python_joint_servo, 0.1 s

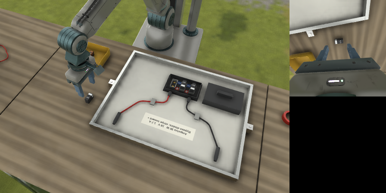R joints 11 28 -7 83 4 69 -100, 589 -149 71, 0 0 -100, 99 -15 0, 62. Torso joints 370. Camera 1059 218 782, -56 -16 -81, -30 95 2
arm.servo_j([0.190, 0.483, -0.124, 1.452, 0.065, 1.213, -1.740])
arm.gripper.move(0.062)
torso.move(0.370)

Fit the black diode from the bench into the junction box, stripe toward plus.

arm.servo_j([0.190, 0.506, -0.118, 1.476, 0.066, 1.166, -1.746])
